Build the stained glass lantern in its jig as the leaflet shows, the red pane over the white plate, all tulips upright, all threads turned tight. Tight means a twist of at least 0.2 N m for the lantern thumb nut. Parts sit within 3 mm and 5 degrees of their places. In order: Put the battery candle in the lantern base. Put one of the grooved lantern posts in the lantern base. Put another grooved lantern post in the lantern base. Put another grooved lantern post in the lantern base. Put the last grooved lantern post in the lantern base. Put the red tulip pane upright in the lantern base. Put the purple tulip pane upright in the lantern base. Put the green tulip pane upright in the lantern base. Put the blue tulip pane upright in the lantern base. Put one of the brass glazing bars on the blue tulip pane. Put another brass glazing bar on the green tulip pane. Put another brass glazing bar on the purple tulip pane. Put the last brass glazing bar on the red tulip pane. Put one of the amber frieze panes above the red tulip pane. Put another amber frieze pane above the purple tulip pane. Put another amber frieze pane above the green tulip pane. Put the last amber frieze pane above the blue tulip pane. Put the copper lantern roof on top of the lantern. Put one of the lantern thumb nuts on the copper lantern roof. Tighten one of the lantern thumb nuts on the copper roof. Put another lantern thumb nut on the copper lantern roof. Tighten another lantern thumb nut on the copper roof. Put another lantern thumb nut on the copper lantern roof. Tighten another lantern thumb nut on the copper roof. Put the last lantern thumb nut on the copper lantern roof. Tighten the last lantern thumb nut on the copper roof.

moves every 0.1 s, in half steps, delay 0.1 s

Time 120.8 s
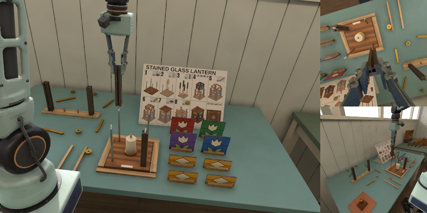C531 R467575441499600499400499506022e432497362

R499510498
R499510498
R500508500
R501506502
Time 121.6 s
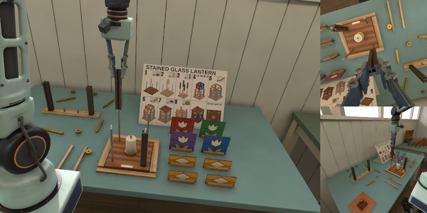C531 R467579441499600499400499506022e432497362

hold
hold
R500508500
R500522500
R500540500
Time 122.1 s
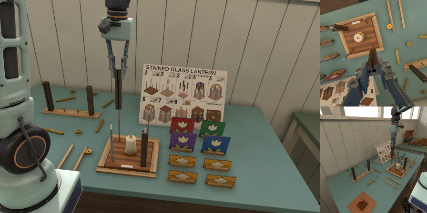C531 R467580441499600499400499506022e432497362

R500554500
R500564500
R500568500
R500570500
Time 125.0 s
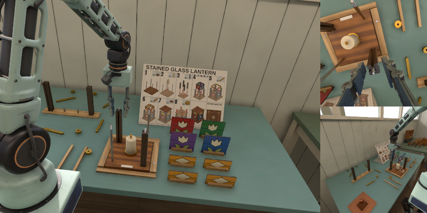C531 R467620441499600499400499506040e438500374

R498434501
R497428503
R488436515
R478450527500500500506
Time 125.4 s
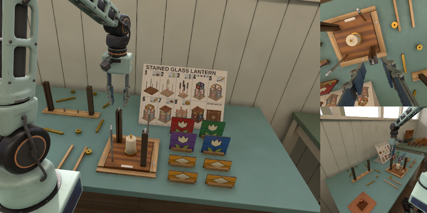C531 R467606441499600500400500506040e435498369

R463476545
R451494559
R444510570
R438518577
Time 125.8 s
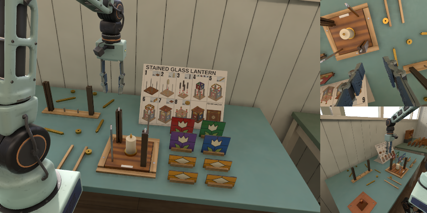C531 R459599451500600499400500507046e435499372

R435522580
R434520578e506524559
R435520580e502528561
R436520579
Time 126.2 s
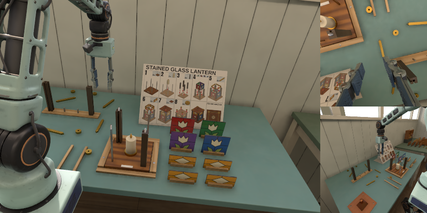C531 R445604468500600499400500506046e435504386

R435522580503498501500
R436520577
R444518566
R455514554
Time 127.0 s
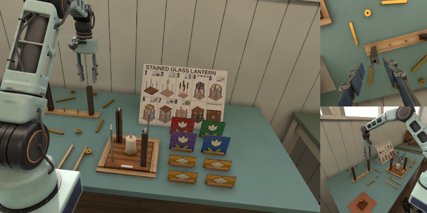C531 R423611494500600499400500506046e430519409

R500500500
hold
hold
R500508500
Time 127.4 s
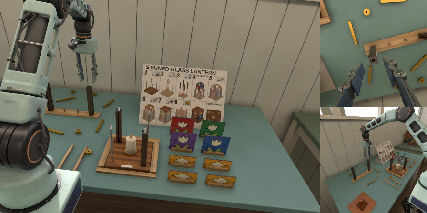C531 R423611494500600500400500506046e430519409

R502518499
R502532499500502500500
R502542499
R500546500
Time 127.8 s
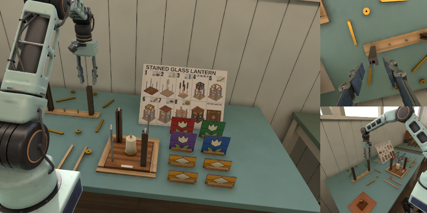C531 R423614494500600500400500506046e430519410

R500542500
R500530500
R500520500
hold
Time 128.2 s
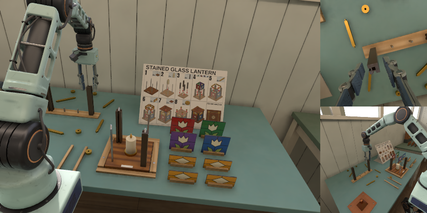C531 R423623494500600500400500507046e430522412

hold
hold
R499500498500500500460
R500500500500500500460
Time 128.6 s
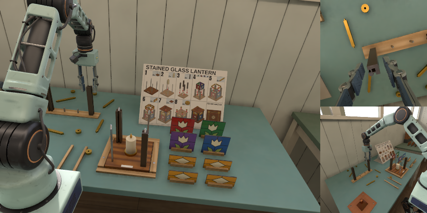C531 R423624494500600500400500507046e430522412

R500500500500500500460
R500500500500500500462
hold
hold
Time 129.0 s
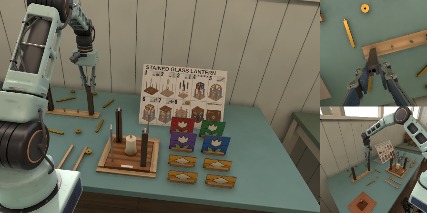C531 R423624494500600500400500507022e430522412

hold
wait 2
Re475500500
Re458500500
Re455500499
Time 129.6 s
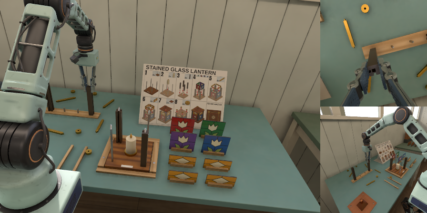C531 R423624494499600500400499507022e429522412

Re456500501
Re456502501
Re456506501
Re458508502
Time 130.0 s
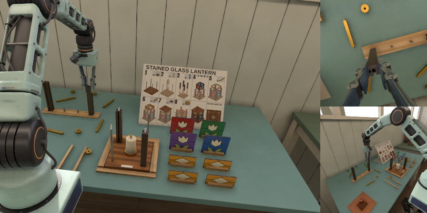C531 R423625494499600500400499507022e419522412

Re456510502
Re454512503
R500498500e461512503
R500490500e477504500
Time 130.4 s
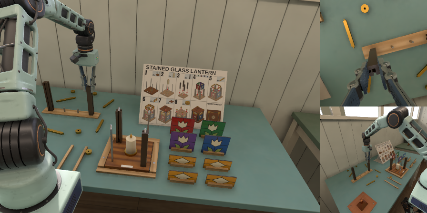C531 R423625494500600500400500507022e410524412

R500478500
R500460500
R499446498
R502430495
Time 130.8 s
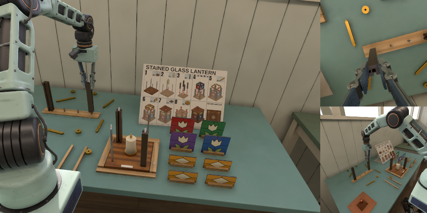C531 R423618494500600500400500507022e407524411

R507424489
R512428475
R522438459
R530446439
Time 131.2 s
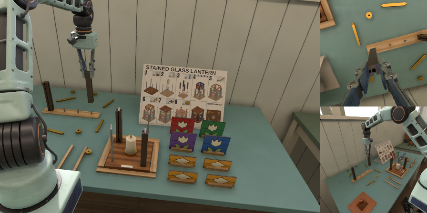C531 R425603490500600500400500507022e409518406

R539452423
R543458415
R544460413
R544460413
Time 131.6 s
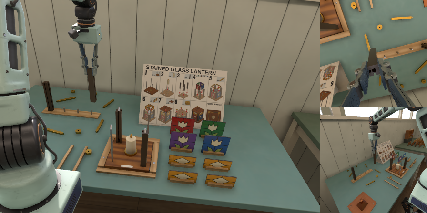C531 R434593473500600501400500507022e414507390

R546460412
R548460412
R546460412498500501500
R543460411
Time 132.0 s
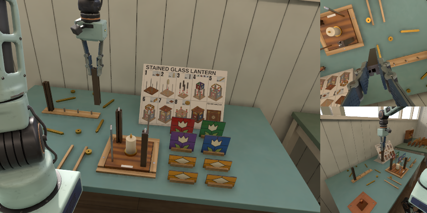C531 R444584454500600501400500507022e422499372

R545462410
R545468410498500501500
R545474410
R547480410e544508413
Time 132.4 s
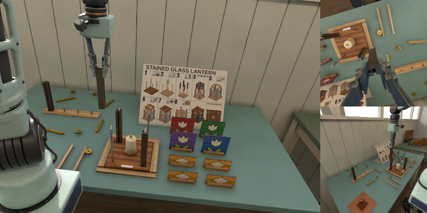C531 R453577434499600501400499506022e431496351

R546488412
R541496422
R531500436
R521502457
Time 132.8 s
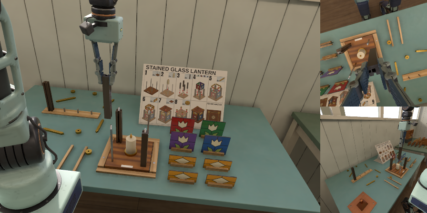C531 R463575416499600501400499507022e439499333

R514502474
R507500489
hold
hold
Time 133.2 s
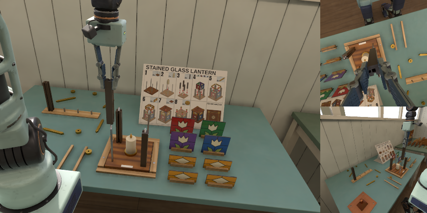C531 R465575411499600500400499507022e441500327

hold
R500502500
R500506500
R500508500
R500510500
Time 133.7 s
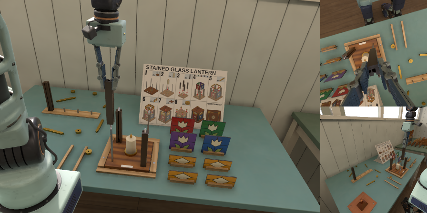C531 R465576411500600500400500507022e441500327

R499512498
R500510500
R500506500
R500504500
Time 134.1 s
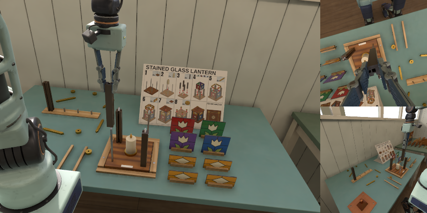C531 R465578411500600500400500507022e441500327

hold
hold
hold
R500508500
R500522500
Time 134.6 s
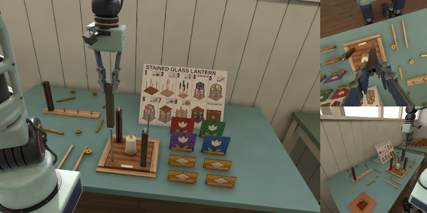C531 R465579411500600500400500507022e440500327

R500540500
R499556498
R499564498
R500566500e500496519
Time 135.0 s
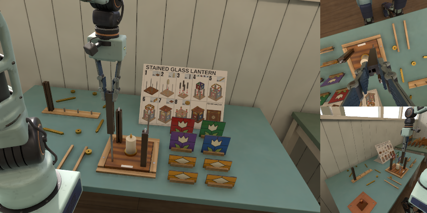C531 R465587411499600500400500507022e440499329

R500568500e500494523
R500566500e495494529
R499566498
R500564500
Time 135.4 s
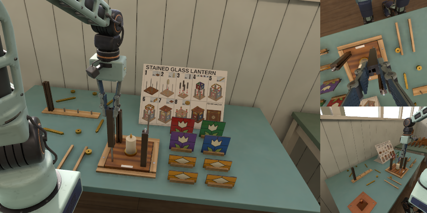C531 R465603411499600500400499507022e439498335

R500564500
R500556500
R499542498
R499528498
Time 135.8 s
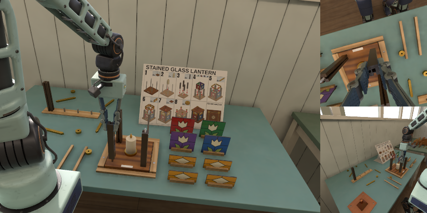C531 R465617411499600500400499507022e435497345

R501516497
R499508498
R499502498
hold
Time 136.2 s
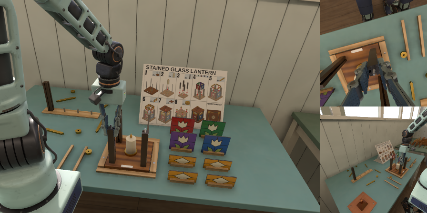C531 R465621411499600500400499506022e434496350

hold
R499502498498500501518
hold
hold
hold
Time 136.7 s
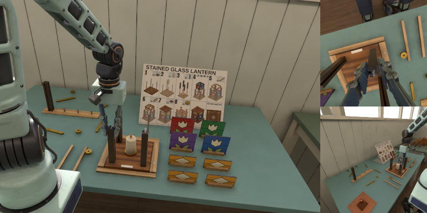C531 R465621411499600500400499507030e433496350

hold
hold
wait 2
R500492500
R500480500
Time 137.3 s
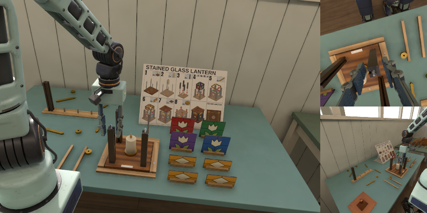C531 R465621411499600500400499507040e433496350

R500464500
R500448500
R500434500
R497424503
